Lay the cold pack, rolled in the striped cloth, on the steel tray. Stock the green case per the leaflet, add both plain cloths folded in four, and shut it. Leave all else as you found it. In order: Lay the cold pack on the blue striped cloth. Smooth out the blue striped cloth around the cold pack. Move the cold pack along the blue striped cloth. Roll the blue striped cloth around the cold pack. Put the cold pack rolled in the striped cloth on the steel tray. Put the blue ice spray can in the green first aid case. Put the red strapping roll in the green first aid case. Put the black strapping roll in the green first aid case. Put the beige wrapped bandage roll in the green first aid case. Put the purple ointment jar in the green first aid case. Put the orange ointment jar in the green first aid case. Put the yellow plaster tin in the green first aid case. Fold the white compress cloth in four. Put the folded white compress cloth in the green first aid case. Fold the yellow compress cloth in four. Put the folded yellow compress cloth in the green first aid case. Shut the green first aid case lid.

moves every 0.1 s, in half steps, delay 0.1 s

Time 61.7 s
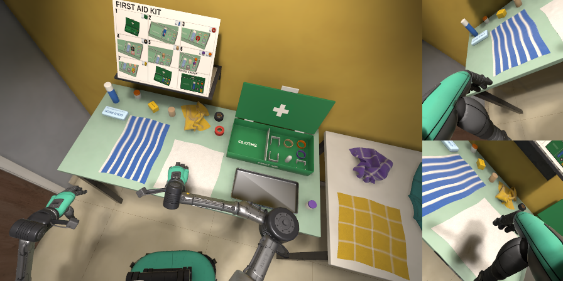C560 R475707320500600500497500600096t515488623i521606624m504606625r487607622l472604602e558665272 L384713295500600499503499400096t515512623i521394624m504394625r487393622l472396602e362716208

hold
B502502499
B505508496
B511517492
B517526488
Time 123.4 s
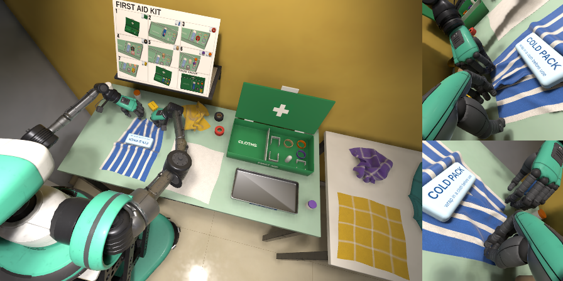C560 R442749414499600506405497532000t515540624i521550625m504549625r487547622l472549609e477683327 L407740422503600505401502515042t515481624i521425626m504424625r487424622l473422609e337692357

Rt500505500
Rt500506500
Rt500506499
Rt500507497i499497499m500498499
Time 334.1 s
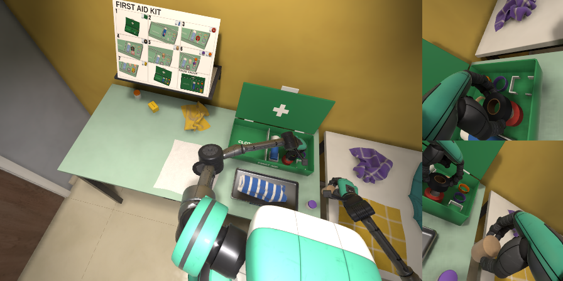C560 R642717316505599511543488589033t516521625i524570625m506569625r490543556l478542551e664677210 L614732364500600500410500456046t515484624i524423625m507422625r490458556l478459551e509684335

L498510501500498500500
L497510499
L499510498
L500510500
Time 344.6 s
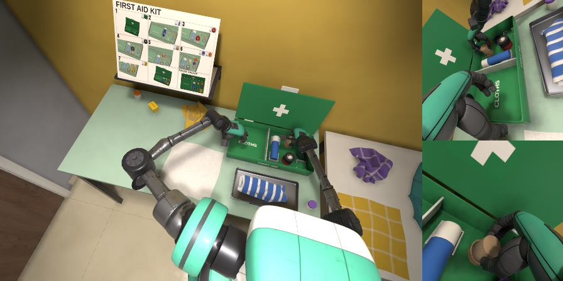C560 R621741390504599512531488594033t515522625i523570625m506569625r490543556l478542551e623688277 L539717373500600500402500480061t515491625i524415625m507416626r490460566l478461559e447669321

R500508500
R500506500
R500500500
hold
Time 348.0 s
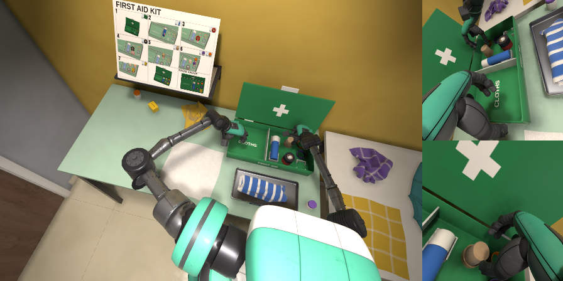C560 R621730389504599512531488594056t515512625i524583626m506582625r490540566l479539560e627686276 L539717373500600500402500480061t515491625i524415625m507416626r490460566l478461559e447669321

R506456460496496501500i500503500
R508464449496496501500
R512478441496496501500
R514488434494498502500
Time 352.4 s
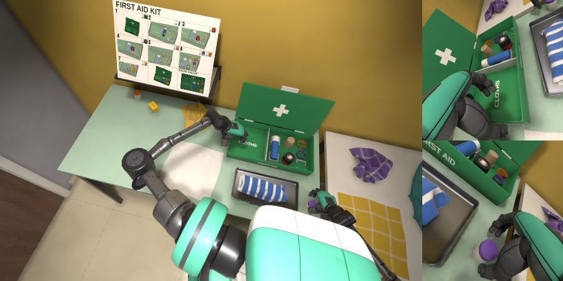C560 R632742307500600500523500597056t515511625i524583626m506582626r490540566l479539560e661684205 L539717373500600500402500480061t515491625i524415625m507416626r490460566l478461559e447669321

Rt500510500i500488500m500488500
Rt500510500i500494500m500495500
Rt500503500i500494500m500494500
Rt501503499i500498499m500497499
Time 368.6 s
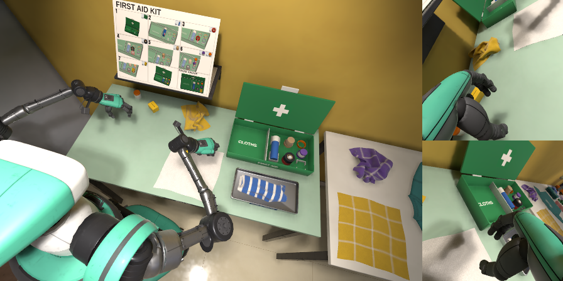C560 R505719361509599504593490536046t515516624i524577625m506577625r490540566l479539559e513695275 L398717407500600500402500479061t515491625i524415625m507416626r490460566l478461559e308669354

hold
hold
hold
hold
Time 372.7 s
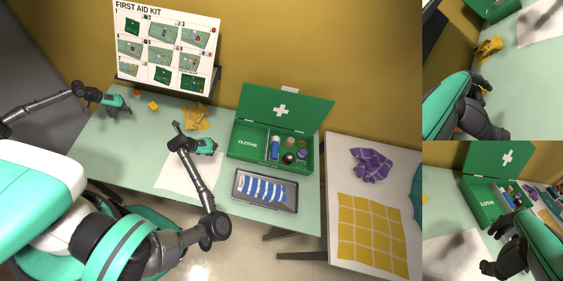C560 R505720361509599504593490536046t515516624i524577625m506577625r490540566l479539559e513695275 L400719410503600501404503471047t515497625i515412625m506457574r490460566l478461559e309671355

L529522537505476490500t500497500i500503500
L530522539505474490500t500499500i500502500
L531522538505474490500
L534522539505474490500
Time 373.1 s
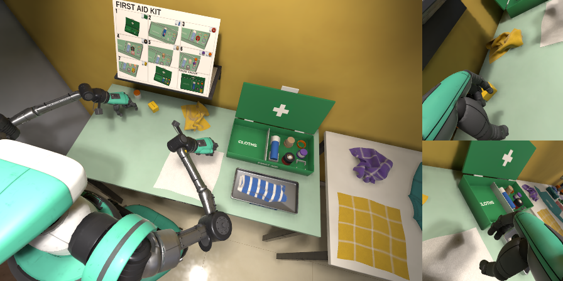C560 R505720361509599504593490536046t515516624i524577625m506577625r490540566l479539559e513695275 L407724419509599505412511454043t515493625i515414625m506457574r490460566l478461559e313676357

L535520541506474492500
L535520543506476492500
L538520544506476494500
L540522546506474494500
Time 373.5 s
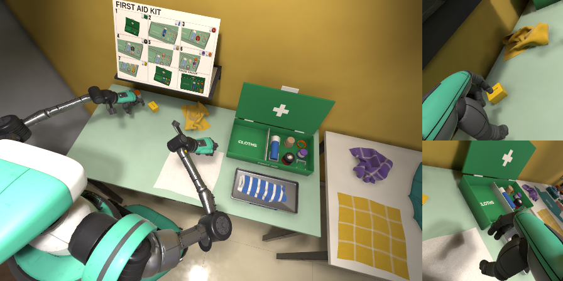C560 R505720361509599504593490536046t515516624i524577625m506577625r490540566l479539559e513695275 L414729428514598510422517440043t515493624i515414625m506457574r490460566l478461559e321681360

L543520547506474494500
L543520549506476494500
L543518547509476495500
L533514536507482496500
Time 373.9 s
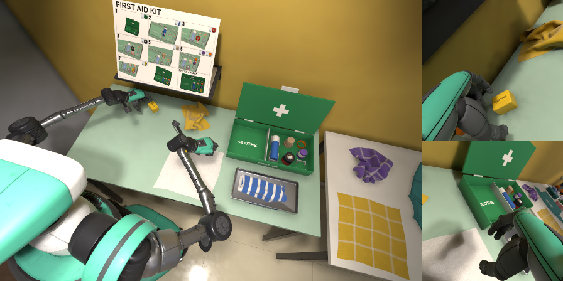C560 R505720361509599504593490536046t515516624i524577625m506577625r490540566l479539559e513695275 L423733438516597517435523428043t515493624i515414625m506457574r490460566l478461559e333688363

L520510523503488497500
L510504511
L503500503
hold
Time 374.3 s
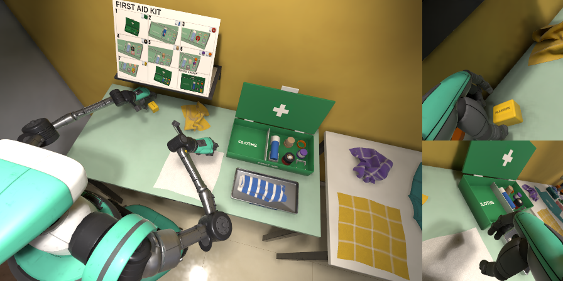C560 R505720362509599504593490536046t515516624i524577625m506577625r490540566l479539559e513695275 L427735443516597520441525423043t515493624i515414625m506457574r490460566l478461559e338690364

hold
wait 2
L501504502
L501508504e503498503
L504516505502498499500e507500502
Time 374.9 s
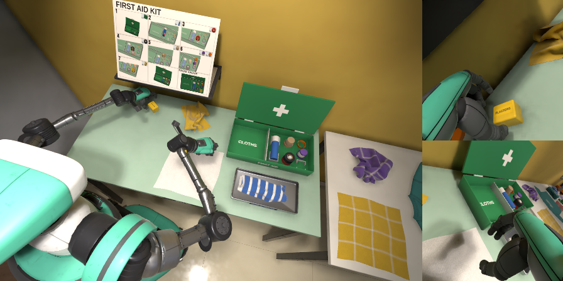C560 R505720361509599504593490536046t515516624i524577625m506577625r490540566l479539559e513695275 L427736443516597520441525423043t515493624i515414625m506457574r490460566l478461559e338690364

L504522507
L504526505
L503528501
L500528500
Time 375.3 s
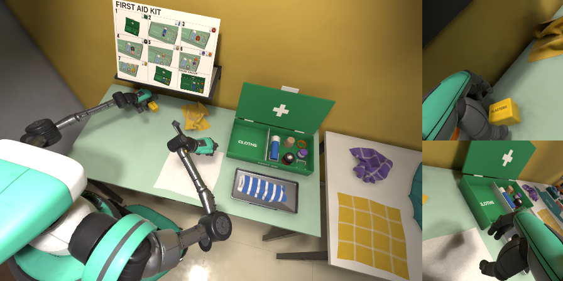C560 R505720361509599504593490536046t515516624i524577625m506577625r490540566l479539559e513695275 L428742444516596521442526423043t515493624i515414625m506457574r490460566l478461559e340691363

L500528500
L501522502
L500512500
L500504500
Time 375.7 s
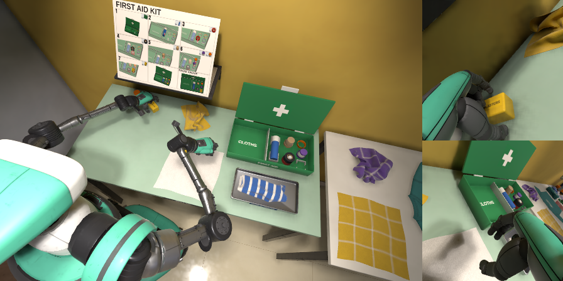C560 R505720361509599504593490536046t515516624i524577625m506577625r490540566l479539559e513695275 L428746444516596521442526423043t515493624i515414625m506457574r490460566l478461559e341693363

hold
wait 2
Lt500496500i500506500
Lt500490500i500512500
Lt500489500i500513500
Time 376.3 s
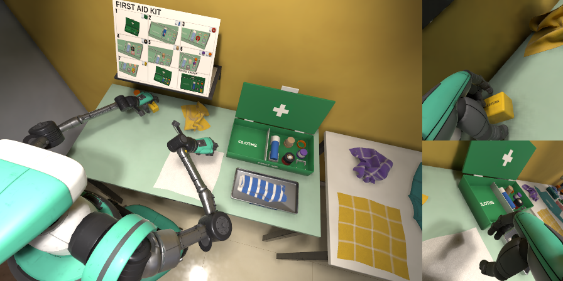C560 R505720361509599504593490536046t515516624i524577625m506577625r490540566l479539559e513695275 L428746444516596521442526423039t515491625i515417625m506457574r490460566l478461559e342693363

Lt500490500i500512500
Lt500491500i500511500
Lt500502500i500501500
Lt501497499i501505499m500500499r500500499
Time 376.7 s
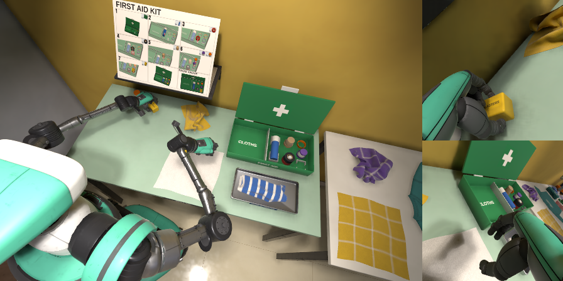C560 R505720361509599504593490536046t515516624i524577625m506577625r490540566l479539559e513695275 L428746444516596521442526423025t515482625i515428626m506457574r490460566l478461559e342693363

Lt501490498i502511497m500500497r500500497l500500498
Lt501485497i502514496l501500497
Li501513497m500500497r500500497
Lt501483497i501515497m500500497r500500497l501499498
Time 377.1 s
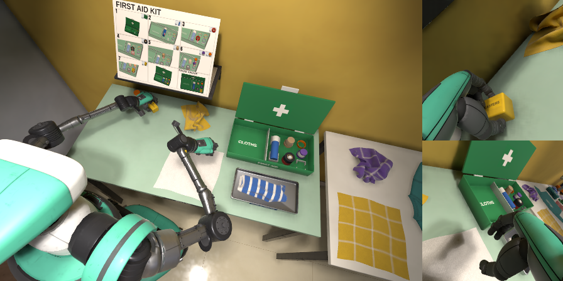C560 R505720361509599504593490536046t515516624i524577625m506577625r490540566l479539559e513695275 L428746444516596521442526423024t515482624i516430625m506457572r490460563l479461557e341693363

Lm500500497r500500497l501500498
Lm500500497r500500497l500500498
Lm500500497r500500497l500500498
hold
Lm500500497r500499498l500499498
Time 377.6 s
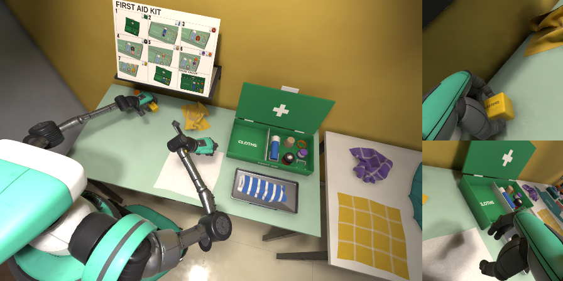C560 R505720361509599504593490536046t515516624i524577625m506577625r490540566l479539559e513695275 L428746444516596521442526423023t515482624i515430625m506457566r491460558l479460553e341693363

hold
hold
Lm500499498r499499499l500499499
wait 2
L499490498m500499499r500499499l500500499
L499478498500502500500
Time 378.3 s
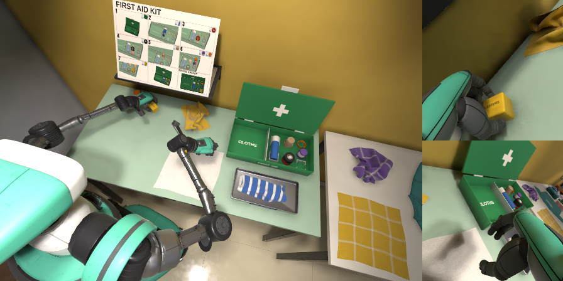C560 R505720361509599504593490536046t515516624i524577625m506577625r490540566l479539559e513695275 L428746444516596521442526423024t515482624i515430625m506455563r490458557l478458551e341693363

L500460494501504502500
L501448485501508502500
L506446468500516500500
L512454452498522501500
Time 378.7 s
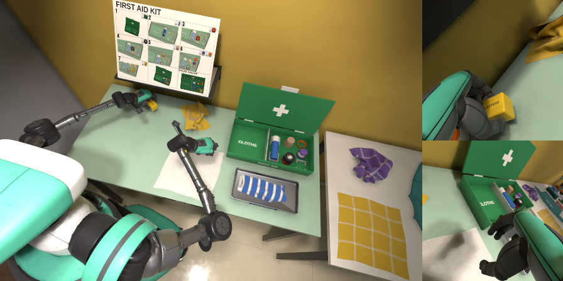C560 R505720362509599504593490536046t515516624i524577625m506577625r490540566l479539559e513695275 L429736441517596520437526427024t515482624i515430625m506455562r490458556l478458551e337689364

L515462444498524501500
L519468443500524500500
L522474446500524500500
L524476450498526501500
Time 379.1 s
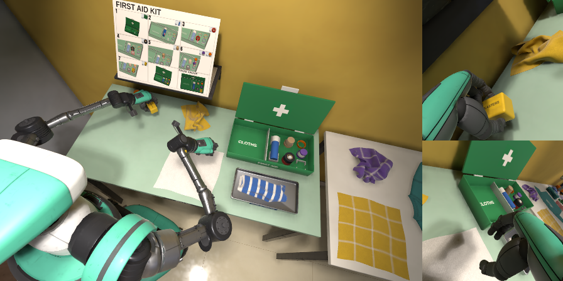C560 R505720361509599504593490536046t515516624i524577625m506577625r490540566l479539559e513695275 L433729429520597517425526439024t515482624i515430625m506455562r490458556l478458551e332686363

L526476451498528501500
L526478451500528500500
L530478450499526498500
L532478451499526498500
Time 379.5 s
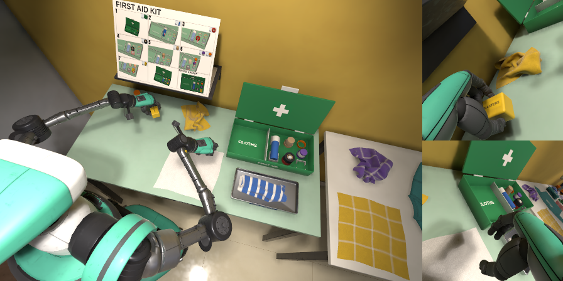C560 R505720361509599504593490536046t515516624i524577625m506577625r490540566l479539559e513695275 L438725420522597513415526453024t515482624i515430625m506455562r490458556l478458551e332685364

L536480450498526501500e512490511
L537484452498526501500
L539486453500526500500
L541488453500528500500
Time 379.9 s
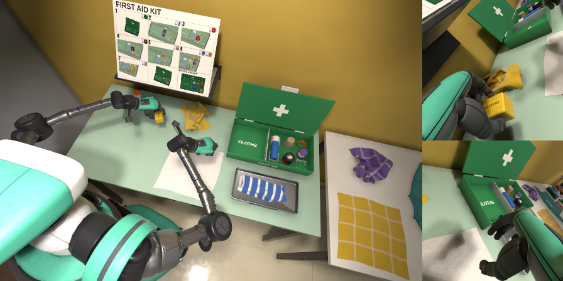C560 R505720361509599504593490536046t515516624i524577625m506577625r490540566l479539559e513695275 L446722409524597508408526470024t515482624i515430625m506455562r490458556l478458551e334684366

L545490452500528500500
L544494454500526500500
L535496465500518500500
L523498480500510500500
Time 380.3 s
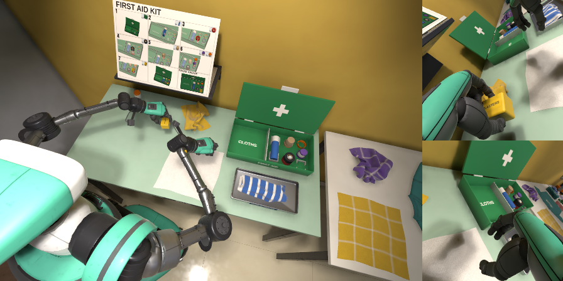C560 R505720361509599504593490536046t515516624i524577625m506577625r490540566l479539559e513695275 L456720399525597504404526490024t515482624i515430625m506455562r490458556l478458551e342685367

L510498491499506498500
L501498497
hold
hold
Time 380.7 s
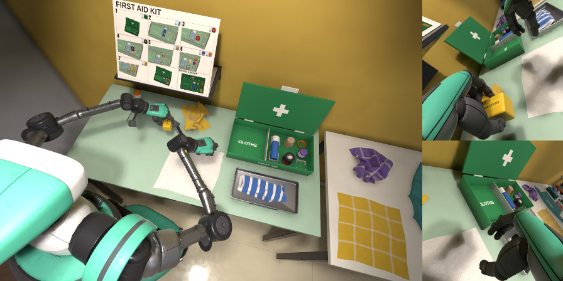C560 R505720361509599504593490536046t515516624i524577625m506577625r490540566l479539559e513695275 L457720398526596503404526492024t515482624i515430625m506455562r490458556l478458551e343685367

B500501501
B500506510
B501514527
B502523544
B502529556
